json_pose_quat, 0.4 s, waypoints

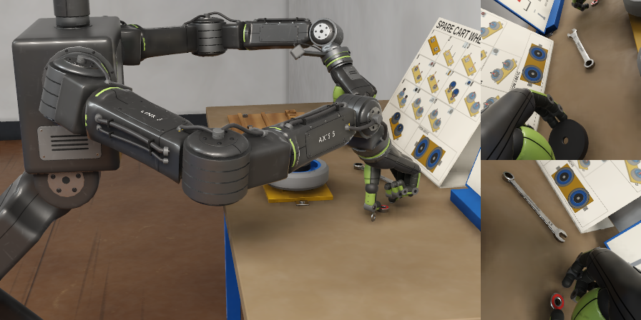R 565 -197 -4, 1 1 -100, 79 61 2, 17, tips 17 24 107, 17 70 108, 6 43 74, -10 40 66, -21 39 60. L 591 193 36, 0 0 -100, -50 87 0, 51, tips 15 -14 125, 24 -80 125, 6 -80 125, -10 -43 56, -22 -42 51. Base. Camera 200 -1458 508, 8 95 -31, 100 -9 -2
{"right": {"position": [0.565, -0.197, -0.004], "rotation": [0.003, 0.440, 0.898, 0.009], "gripper": 0.017, "thumb": [0.017, 0.024, 0.107], "index": [0.017, 0.070, 0.108], "middle": [0.006, 0.043, 0.074], "ring": [-0.010, 0.040, 0.066], "little": [-0.021, 0.039, 0.060]}, "left": {"position": [0.591, 0.193, 0.036], "rotation": [0.002, 0.259, -0.966, 0.001], "gripper": 0.051, "thumb": [0.015, -0.014, 0.125], "index": [0.024, -0.080, 0.125], "middle": [0.006, -0.080, 0.125], "ring": [-0.010, -0.043, 0.056], "little": [-0.022, -0.042, 0.051]}, "base": [0.000, 0.000, 0.000]}

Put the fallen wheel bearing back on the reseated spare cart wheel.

{"right": {"position": [0.565, -0.197, -0.014], "index": [0.017, 0.069, 0.108], "middle": [0.006, 0.044, 0.075], "ring": [-0.010, 0.041, 0.065]}, "left": {"gripper": 0.037, "thumb": [0.015, -0.026, 0.123], "index": [0.023, -0.074, 0.125], "middle": [0.006, -0.074, 0.124]}}
